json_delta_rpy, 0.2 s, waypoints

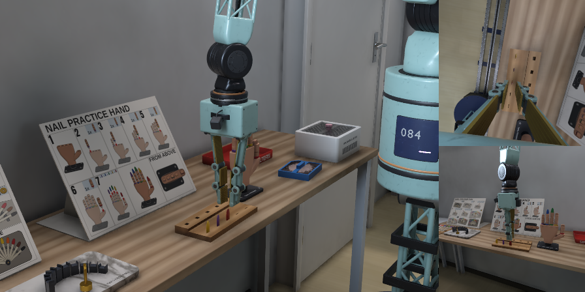R 602 -310 79, 0 0 -100, 6 -100 0, 22. Camera 1794 504 623, -78 -55 -28, -58 82 0

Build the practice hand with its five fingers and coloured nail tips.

{"arm": {"position": {"x": 0.0, "y": 0.0, "z": -10.0}, "rotation": {"roll": 0.0, "pitch": -0.1, "yaw": 0.0}}}
